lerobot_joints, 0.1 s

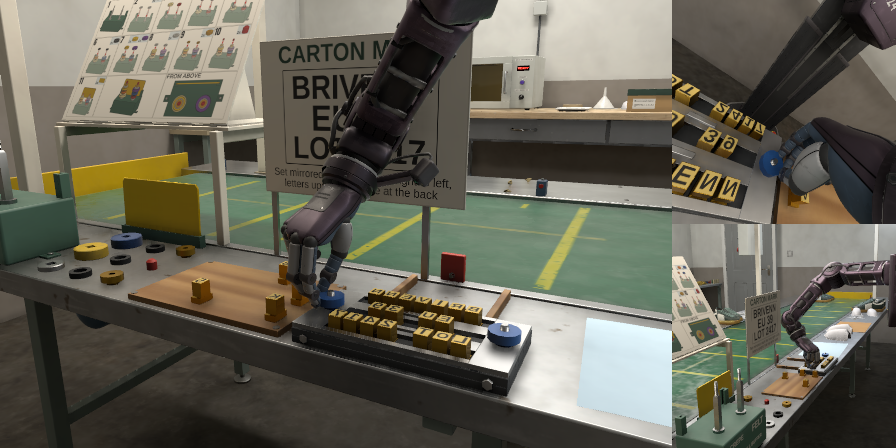R joints 92 21 -132 79 -40 69 49, 416 -88 28, 0 1 -100, -96 29 1, 0, tips 4 34 101, 17 52 105, 4 42 101, -9 36 47, -18 35 43. Torso joints 640. Base. Camera -54 -371 242, 84 48 -24, 49 -87 -1
{"j1.pos": 91.7, "j2.pos": 21.1, "j3.pos": -132.4, "j4.pos": 78.8, "j5.pos": -40.2, "j6.pos": 68.7, "j7.pos": 49.2, "grip.pos": 1, "thumb_x.pos": 4.3, "thumb_y.pos": 34.3, "thumb_z.pos": 101.0, "index_x.pos": 16.8, "index_y.pos": 52.5, "index_z.pos": 105.5, "middle_x.pos": 3.7, "middle_y.pos": 42.3, "middle_z.pos": 101.2, "ring_x.pos": -8.8, "ring_y.pos": 35.7, "ring_z.pos": 46.8, "little_x.pos": -18.2, "little_y.pos": 34.7, "little_z.pos": 43.0, "t1.pos": 639.8, "forward.pos": 0.0, "left.pos": 0.0, "turn_left.pos": 0.0}

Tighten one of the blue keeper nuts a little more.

{"j1.pos": 91.8, "j2.pos": 21.7, "j3.pos": -132.8, "j4.pos": 79.0, "j5.pos": -40.8, "j6.pos": 69.0, "j7.pos": 48.8, "grip.pos": 1, "thumb_x.pos": 4.2, "thumb_y.pos": 32.2, "thumb_z.pos": 101.1, "index_x.pos": 13.9, "index_y.pos": 54.5, "index_z.pos": 105.5, "middle_x.pos": 3.0, "middle_y.pos": 44.3, "middle_z.pos": 101.2, "ring_x.pos": -9.0, "ring_y.pos": 35.9, "ring_z.pos": 46.4, "little_x.pos": -17.6, "little_y.pos": 33.9, "little_z.pos": 43.6, "t1.pos": 639.8, "forward.pos": 0.0, "left.pos": 0.0, "turn_left.pos": 0.0}
